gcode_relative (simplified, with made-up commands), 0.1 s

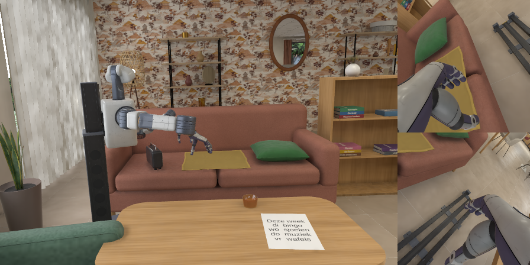R 508 -140 191, 0 0 -100, 100 0 0, 96, tips 15 -12 123, 21 106 124, 4 106 125, -13 107 122, -28 104 102. L 519 199 193, 0 0 -100, -98 20 0, 70, tips 15 -4 124, 21 -89 126, 4 -89 125, -13 -90 122, -27 -92 108. Base. Camera -128 -1834 676, 34 92 -19, 93 -35 -3

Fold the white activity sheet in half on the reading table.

T2 G91 G1 X0.0 Y0.0 Z0.0 A0.0 B0.0 C0.0 S69.7
M100 (base) 10.3 -3.2 -1.8
